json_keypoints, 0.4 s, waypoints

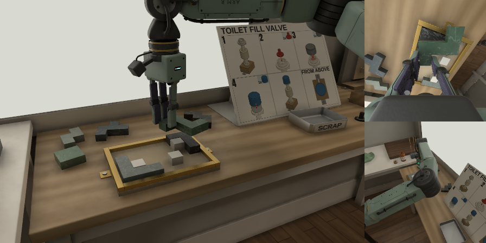R 661 301 90, -1 0 -100, -93 -36 1, 26. Base. Camera 94 480 344, 85 -33 -41, -36 -93 0
{"arm": {"points": [661.8, 301.3, 210.4, 682.4, 309.3, 90.2, 639.3, 292.5, 90.6]}, "base": [0.0, 0.0, 0.000]}

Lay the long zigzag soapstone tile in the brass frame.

{"arm": {"points": [674.0, 336.4, 189.0, 691.3, 336.9, 68.9, 655.9, 335.0, 69.0]}}
